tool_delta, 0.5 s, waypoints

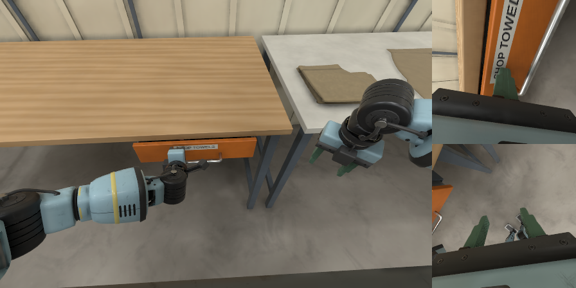R 285 422 280, 1 99 10, 85 5 -52, 60. L -125 566 429, -6 45 89, 2 89 -45, 0. Base. Head -3 50. Camera 1324, 0 77 64, 100 0 0

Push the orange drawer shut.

R500500500 L499493508501500500501 B500500500
